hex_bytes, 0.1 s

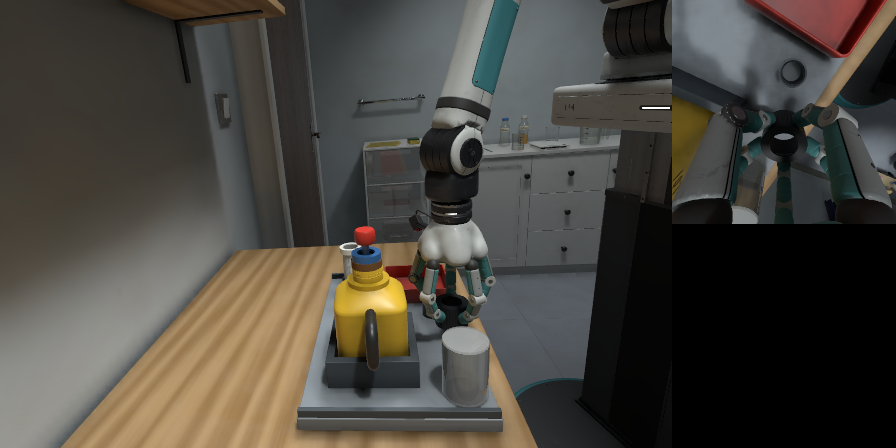R 159 339 576, 0 100 0, 85 0 -53, 45, tips 0 -30 146, 29 -9 146, 18 25 146, -18 25 146, -29 -9 145. Camera 415, -3 30 95, 100 9 0

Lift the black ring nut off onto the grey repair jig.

80580084F800800800CE8800800800800800800800800800800800800800800800
